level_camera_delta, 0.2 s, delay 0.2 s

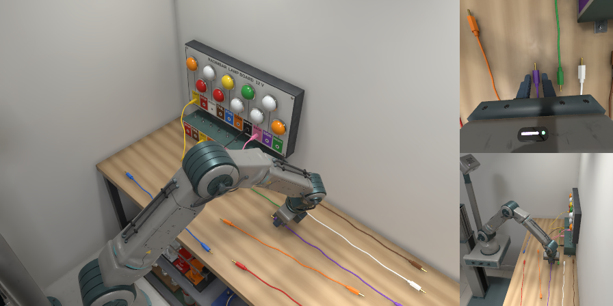R 169 945 710, -25 94 23, 68 1 73, 22. Base. Camera 960, 1 68 74, 100 -1 0

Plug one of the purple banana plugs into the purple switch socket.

R500500500500500500478 B500500500
